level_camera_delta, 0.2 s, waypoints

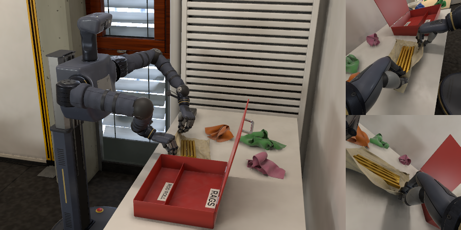R 10 923 1773, 41 91 -10, 88 -42 -23, 0, tips 14 36 125, 21 48 125, 4 46 125, -13 47 122, -27 49 110. L 45 891 1974, -28 94 -20, -52 2 85, 0, tips 15 -41 125, 21 -52 126, 4 -50 126, -13 -47 121, -27 -49 109. Base. Camera 1747, 0 38 93, 100 0 0

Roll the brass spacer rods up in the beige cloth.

R495494500500501503500t502517494i499493497m500497498r500501500l500500500 L501499500501497500500t501485494i499509497m500503498r500500500l500499500 B500500500
